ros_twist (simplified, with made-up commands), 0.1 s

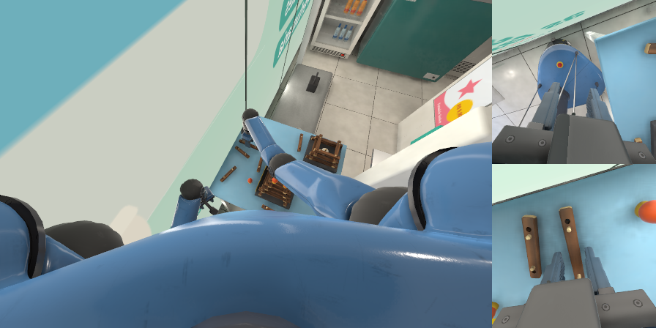R 601 -83 34, -1 0 -100, 83 -55 -1, 33. L 265 162 84, 0 0 -100, 50 -86 0, 42. Base. Camera 90 -6 860, 41 -5 -91, -11 -99 0

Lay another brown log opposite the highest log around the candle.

right_twist: {linear: {x: -0.007, y: 0.000, z: -0.058}, angular: {x: 0.00, y: 0.00, z: 0.00}}
right_gripper: {position: 0.033}
left_twist: {linear: {x: 0.000, y: 0.000, z: 0.000}, angular: {x: 0.00, y: 0.00, z: 0.00}}
left_gripper: {position: 0.042}
cmd_vel: {linear: {x: 0.000, y: 0.000}, angular: {z: 0.00}}
